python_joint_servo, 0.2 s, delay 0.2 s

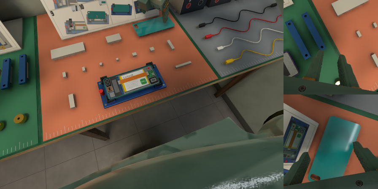R joints 115 33 -98 91 -146 117 74, 637 -237 55, 24 -35 -91, -83 -56 -1, 85. L joints 128 73 -98 126 -109 85 -11, 506 263 115, 32 -27 -91, -65 -76 0, 29. Torso joints 160. Base. Camera 209 -21 365, 38 -15 -91, -36 -93 0
right.servo_j([2.007, 0.581, -1.719, 1.583, -2.551, 2.033, 1.293])
right.gripper.move(0.085)
left.servo_j([2.234, 1.270, -1.714, 2.196, -1.903, 1.476, -0.190])
left.gripper.move(0.029)
torso.move(0.160)
base.move(0.000, 0.000, 0.000)

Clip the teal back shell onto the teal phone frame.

right.servo_j([2.031, 0.463, -1.782, 1.389, -2.487, 2.161, 1.542])
left.servo_j([2.234, 1.270, -1.713, 2.196, -1.902, 1.477, -0.190])
